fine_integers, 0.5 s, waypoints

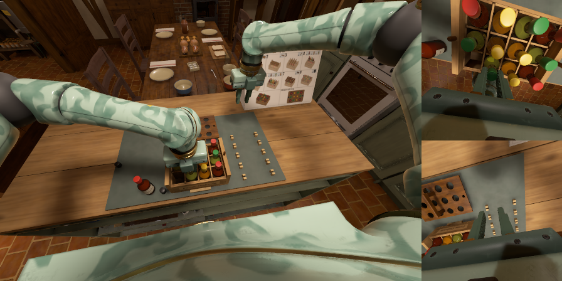R 548 -212 198, 1 0 -100, 0 -100 0, 27. L 310 26 139, -1 1 -100, 0 -100 -1, 20. Base. Camera 111 -12 571, 57 -9 -82, -16 -99 0
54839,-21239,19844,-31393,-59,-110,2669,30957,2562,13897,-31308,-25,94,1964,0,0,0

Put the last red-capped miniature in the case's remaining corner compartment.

55508,-14777,20576,-31393,-58,-115,2669,30957,2501,14068,-31306,-28,89,3364,3,-20,3
